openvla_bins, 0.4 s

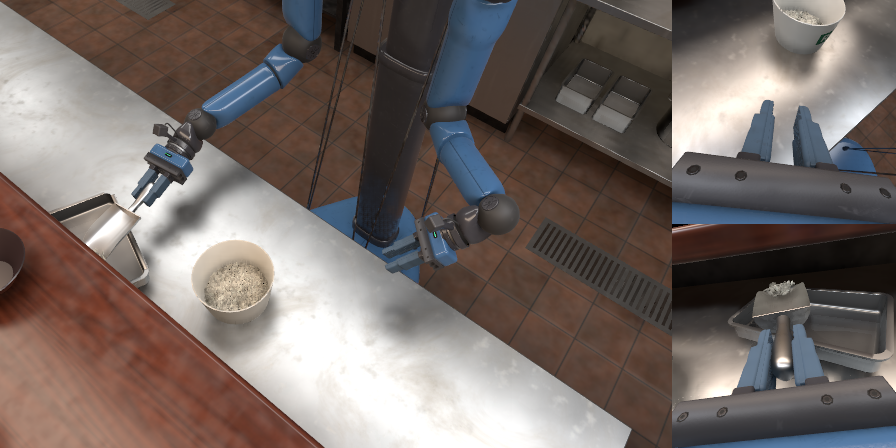R -437 -62 1161, -49 80 -33, -87 -45 21, 21. L 112 72 1022, -82 40 42, -12 -83 55, 24. Camera 1037, 6 -56 -83

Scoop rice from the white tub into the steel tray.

128 125 119 170 117 135 0 128 128 128 128 128 128 65
